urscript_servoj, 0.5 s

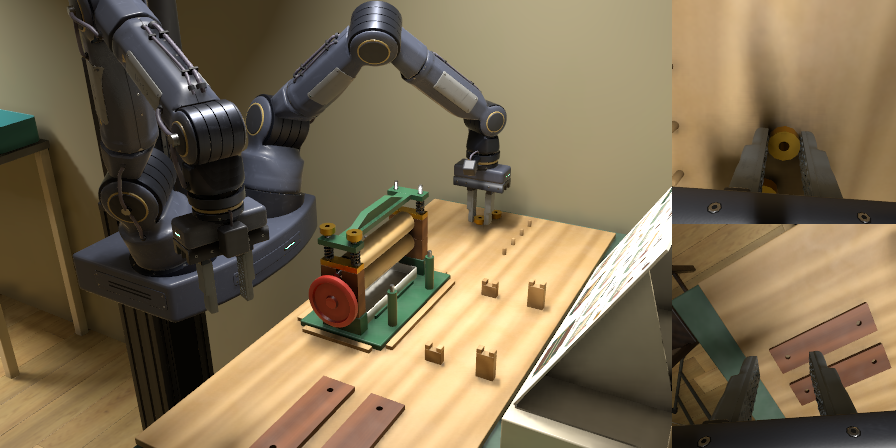R joints -24 17 -50 94 -6 67 0, 417 -384 216, 0 0 -100, 39 92 0, 41. L joints -21 57 -68 96 45 52 34, 463 371 34, 0 0 -100, -100 1 0, 25. Torso joints 553. Base. Camera 995 -989 691, -50 76 -42, 84 54 -5
servoj([-0.4172, 0.2928, -0.8784, 1.6358, -0.1010, 1.1705, 0.0084]) # right
rq_move(161) # right
servoj([-0.3630, 0.9912, -1.1894, 1.6700, 0.7783, 0.9024, 0.5913]) # left
rq_move(197) # left
set_torso([0.553])
set_base([0.000, 0.000, 0.0000])

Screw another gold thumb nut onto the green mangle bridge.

servoj([-0.2880, 0.2551, -0.7033, 1.6341, -0.1651, 1.1814, -0.8192]) # right
servoj([-0.6197, 0.9025, -1.3560, 1.7011, 0.6757, 1.0537, 0.7329]) # left
rq_move(228) # left
